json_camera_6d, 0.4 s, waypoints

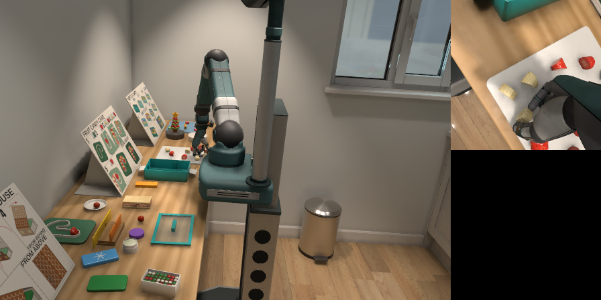R -92 19 1990, 53 73 43, -81 59 1, 3, tips 16 42 124, 16 77 108, 6 44 74. Base. Camera 1621, 6 -93 -36
{"arm": {"position": [-0.092, 0.019, 1.990], "rotation": [0.244, 0.359, -0.901, -0.811, 0.586, 0.014], "gripper": 0.003, "thumb": [0.016, 0.042, 0.124], "index": [0.016, 0.077, 0.108], "middle": [0.006, 0.044, 0.074]}, "base": [0.000, 0.000, 0.000]}

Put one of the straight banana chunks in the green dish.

{"arm": {"position": [-0.092, -0.016, 1.972], "rotation": [0.248, 0.359, -0.900, -0.810, 0.587, 0.011], "gripper": 0.000, "thumb": [0.016, 0.051, 0.121], "index": [0.016, 0.073, 0.107], "middle": [0.006, 0.044, 0.075]}, "base": [0.000, 0.000, 0.000]}
